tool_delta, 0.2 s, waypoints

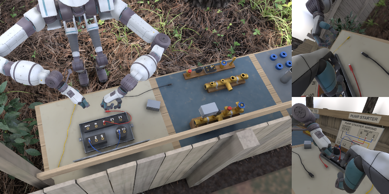R -287 1586 743, 40 91 6, 57 -20 -79, 12, tips 24 35 133, 26 81 135, 9 54 93. L -123 1631 718, 3 92 -39, 98 5 19, 12, tips 24 -35 133, 26 -81 135, 9 -54 93. Base. Camera 1701, 6 89 45, 100 -6 0

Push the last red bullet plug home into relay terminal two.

R499478494499518524501t500499500i499500500m500500500 L505495516499491510501t500500500i500500500m500500500 B500500500
